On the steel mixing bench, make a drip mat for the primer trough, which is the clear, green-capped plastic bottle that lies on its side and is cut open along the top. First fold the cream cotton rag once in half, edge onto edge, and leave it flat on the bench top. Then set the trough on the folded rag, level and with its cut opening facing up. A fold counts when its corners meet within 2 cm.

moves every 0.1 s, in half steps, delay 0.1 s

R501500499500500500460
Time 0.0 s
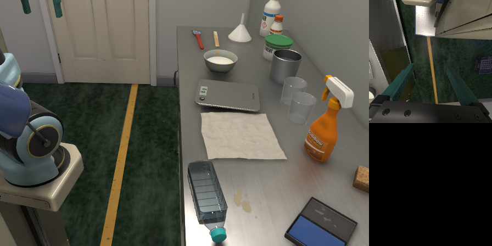C537 R408574459500600500402500518080e408508369

R513502495500500500460
R532508489500498500460
R557516482500498500460
R580522476500498500465
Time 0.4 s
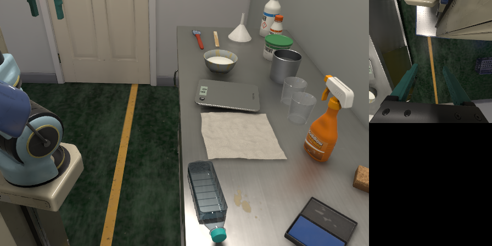C537 R413575457500600500401500517057e407508368

R591526473500496500500
R594528470500496500500
R594528470500496500500
R597528470500496500500
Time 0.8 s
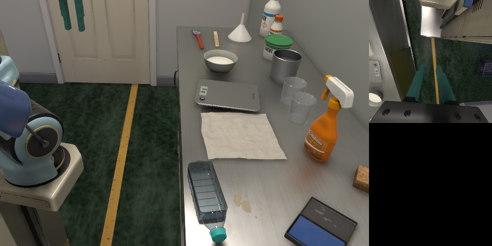C537 R433581451499600500401499514026e407508366

R597528470500496500500
R597528470500496500500
R595526471500496497500
R597526470500496497500
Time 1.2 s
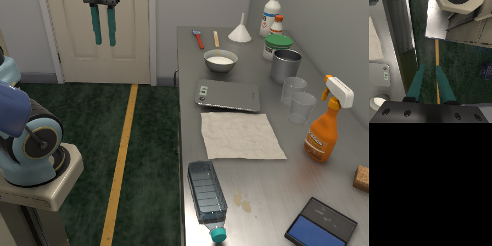C537 R454588445498600500401498511026e409508368

R595528471500496500500
R595528471500496500500
R597528470
R597526470500496497500
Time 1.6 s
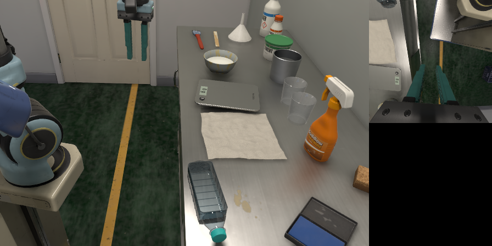C537 R475594438498600500400498508026e416507374

R595528471500496500500
R595528471500496500500
R597528470
R595526468500496497500
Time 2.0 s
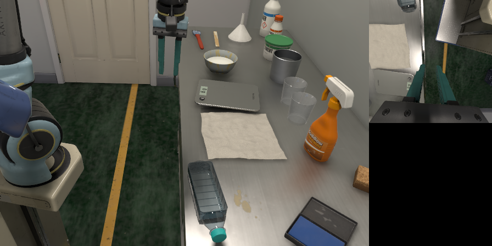C537 R496601432498600500400498505026e427507382

R594528470499496499500
R592526471500496500500
R595526471500496500500
R595528471501496499500
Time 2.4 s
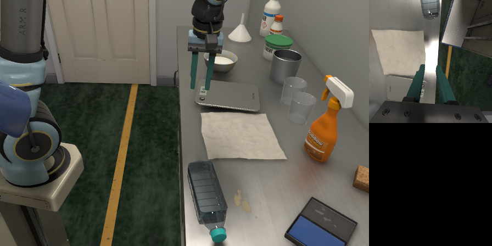C537 R518607425497600500400497502026e441509390

R595528471501496499500
R594526470500496500500
R594528470499496499500
R595528471499496499500
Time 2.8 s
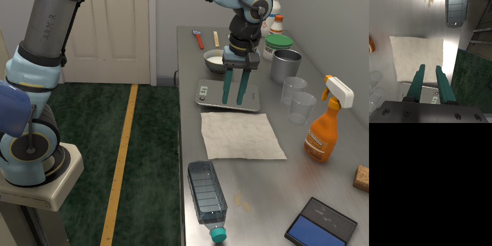C537 R539613419497600500400497499026e458515396

R595526471500496500500
R594526470501496499500
R594528470501496499500
R590526471500496500500
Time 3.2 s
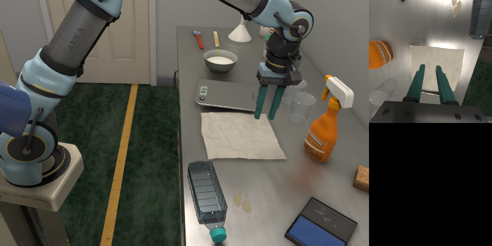C537 R560620412497600500400497495026e476525398

R577522476
R559516481500498497500
R535510489
R514502497
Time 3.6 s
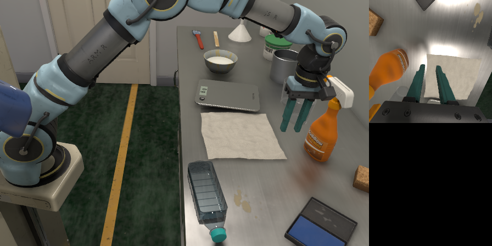C537 R575624407497600500400497494026e490537397

hold
hold
R499498499
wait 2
R499496499
hold
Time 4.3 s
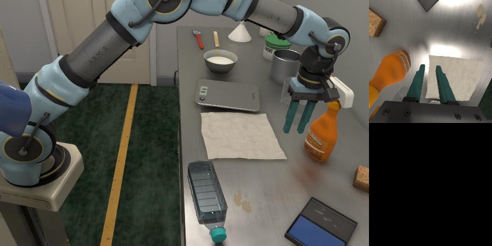C537 R577625407497600500400497493026e492538397

hold
R497502500
R497516500500498500500
R497532497500496500500
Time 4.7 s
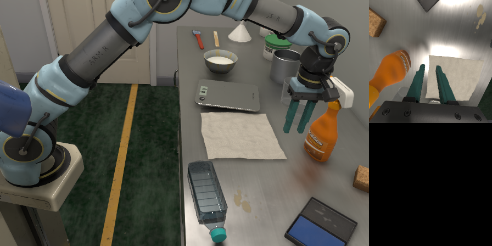C537 R576625407497600500400497493026e491538397

R497550494500496500500
R497560494500494500500
R497558494500494500500
R498548496500496500500
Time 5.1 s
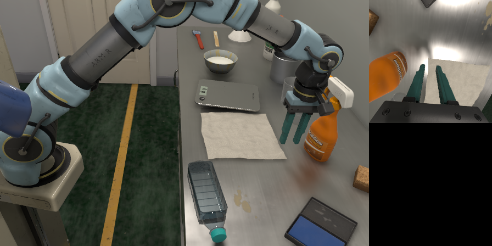C537 R576635407497600500401497490026e494540397

R499534499500498500500
R499524501500498500500
R499512499
R499502499
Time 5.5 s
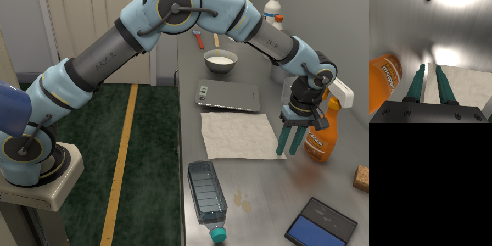C537 R576644406497600500401497487026e496543397

hold
hold
hold
R500502500
R500506500
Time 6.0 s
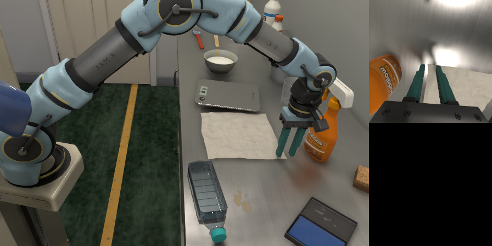C537 R576644406497600500401497487026e496543397

R500510500
R500510500
R500510500
R499510499
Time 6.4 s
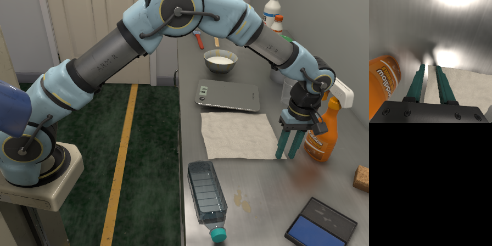C537 R576647406497600500401497487026e497544397

R499510499
R500508500
R499498499
hold
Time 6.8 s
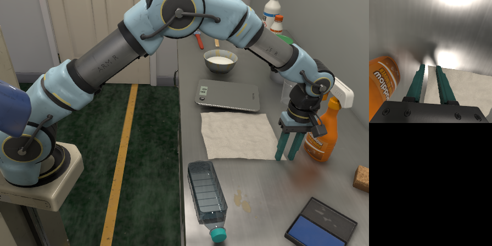C537 R576648406497600500401497487026e498545397

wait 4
R499500501
hold
R500502500
hold
hold
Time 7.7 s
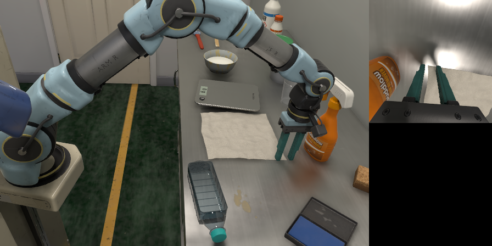C537 R576648406497600500401497487026e497544397

R500504500
R500504500500500500497
hold
R497504500501500499496
hold
